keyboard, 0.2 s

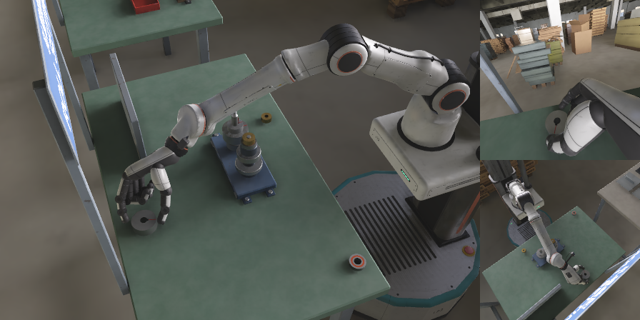R -272 1079 742, -4 72 -69, -100 0 6, 47, tips 21 19 176, 22 115 178, 9 62 106, -14 57 94, -31 56 85. Base. Camera 1111, -1 76 66, 100 2 0

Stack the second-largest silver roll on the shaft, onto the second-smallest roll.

> f8 w1 x13 thumb 0 5 0 index 0 -7 0
